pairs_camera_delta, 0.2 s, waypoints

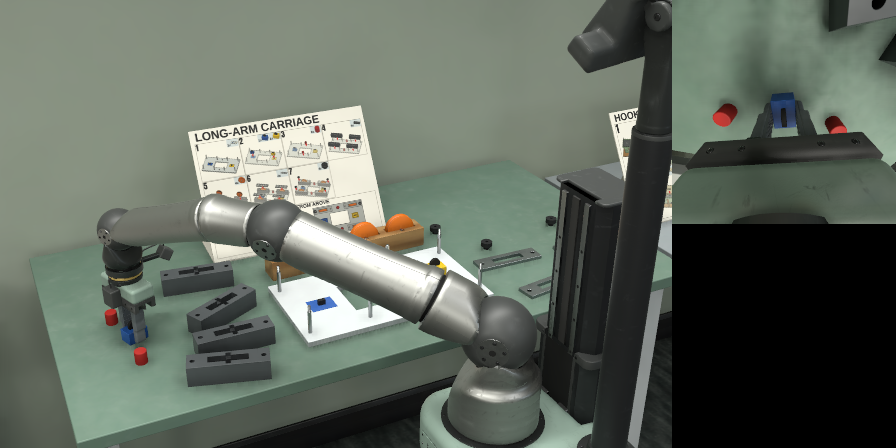R -391 209 1712, 3 89 45, 71 30 -64, 29. Base. Camera 959, -3 -89 -45

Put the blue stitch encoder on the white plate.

position x=+4 y=-8 z=-3 rotation rx=+0.0 ry=+0.2 rz=+0.1 grip=-29 | base forward=+0 left=+0 turn_left=+0.0
